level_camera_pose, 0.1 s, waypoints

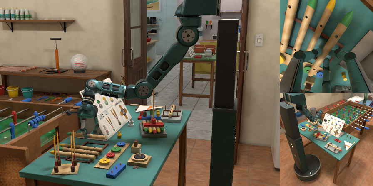R -265 592 1584, 1 100 0, 30 0 95, 21, tips 0 -24 153, 14 8 150, -13 8 150. Base. Camera 668, 0 23 97, 100 1 0
R434648646501600500530500595021t500500500i500500500m500500500 B500500500

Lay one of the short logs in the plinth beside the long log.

R432641647501600500530500595006t500514495i494494496m506494497
